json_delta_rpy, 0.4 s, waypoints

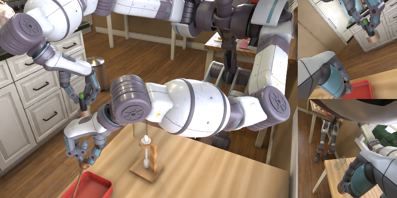R 831 -168 232, 0 0 -100, -79 62 0, 7, tips 22 43 153, 30 66 154, 5 74 154. L 951 -31 146, 12 -5 -99, -46 88 -10, 0, tips 22 -43 152, 24 -72 154, 9 -55 83. Base. Camera 1212 386 636, -67 -50 -54, -59 80 -1

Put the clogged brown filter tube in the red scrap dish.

{"right": {"position": {"x": 0.1, "y": 0.1, "z": 0.2}, "rotation": {"roll": 0.1, "pitch": 0.0, "yaw": 0.0}, "grip": 0.00, "thumb": {"thumb_x": -0.7, "thumb_y": 14.9, "thumb_z": -4.9}, "index": {"index_x": -0.4, "index_y": -5.9, "index_z": -1.9}, "middle": {"middle_x": 1.0, "middle_y": -9.9, "middle_z": -4.7}}, "left": {"position": {"x": 12.7, "y": 2.0, "z": -24.9}, "rotation": {"roll": 2.4, "pitch": 1.2, "yaw": -5.7}, "thumb": {"thumb_x": 0.0, "thumb_y": -3.8, "thumb_z": -0.8}, "index": {"index_x": 0.5, "index_y": 3.8, "index_z": -1.0}, "middle": {"middle_x": -0.1, "middle_y": 0.5, "middle_z": -0.4}}, "base": {"forward": 0.2, "left": 0.1, "turn_left": 0.0}}
